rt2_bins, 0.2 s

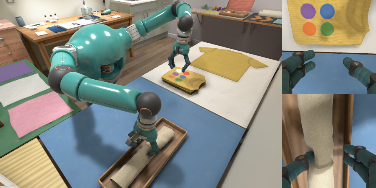R 652 -237 48, -8 -1 -100, -99 -7 8, 51, tips 0 -34 146, 12 34 147, -12 33 147. L 485 216 146, 0 0 -100, 100 1 0, 50, tips 0 34 146, 12 -33 146, -12 -33 147. Base. Camera 882 -475 576, -55 55 -63, 71 70 -1

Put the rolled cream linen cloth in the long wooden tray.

0 122 127 135 128 128 128 136 128 123 128 128 133 128 128 133 128 128 128 128 128 128 128 153 128 128 128 128 128 128 128 128 128 128 128 128
